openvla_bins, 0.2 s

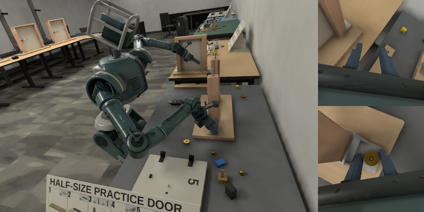R 270 117 951, 59 60 53, 33 42 -84, 37. L 298 -340 1463, 84 42 34, 13 45 -88, 38. Base. Camera 1378, -14 -87 -48

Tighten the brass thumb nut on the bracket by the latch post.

128 129 129 117 70 97 100 128 128 128 128 128 128 87 128 128 128
